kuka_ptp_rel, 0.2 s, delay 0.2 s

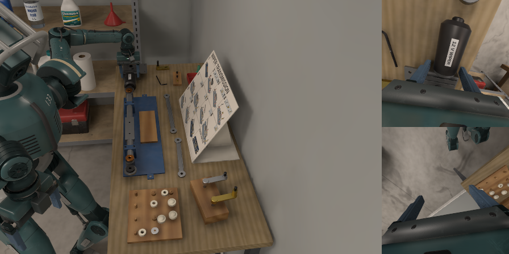R joints 114 63 -81 119 -64 111 -118, 339 -261 257, -1 0 -100, 0 100 0, 110. L joints 85 136 -96 87 95 -80 70, 22 698 44, 0 0 -100, -87 -49 0, 69. Torso joints 369. Base. Camera 795 -545 928, -25 72 -65, 93 36 4

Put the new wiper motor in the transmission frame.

L: PTP_REL {A1 0.46, A2 -0.25, A3 -1.26, A4 -0.29, A5 -0.21, A6 0.95, A7 -0.04}
